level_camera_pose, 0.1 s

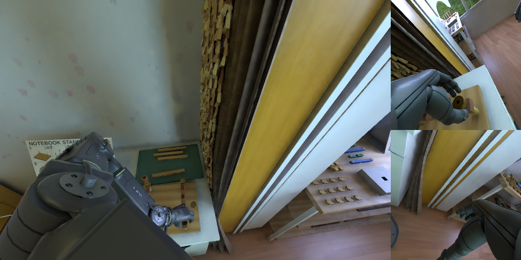R 312 862 -93, -3 100 -9, 31 10 95, 81, tips 13 -10 103, 18 89 104, 3 90 105, -11 90 102, -24 88 86. L -44 754 194, 6 100 -2, -88 4 -47, 32, tips 13 -17 105, 20 -61 105, 6 -61 105, -8 -34 55, -18 -33 50. Base. Head 35 45. Camera 1597, 0 70 71, 100 0 0
R578716227497600491531510595081t500500500i500500500m500500500r500500500l500500500 L489689299506600498412504453032t500500500i500500500m500500500r500500500l500500500 B500500500 E500500

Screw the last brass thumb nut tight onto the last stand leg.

L488689298506600502450505413032i500499500 E499500
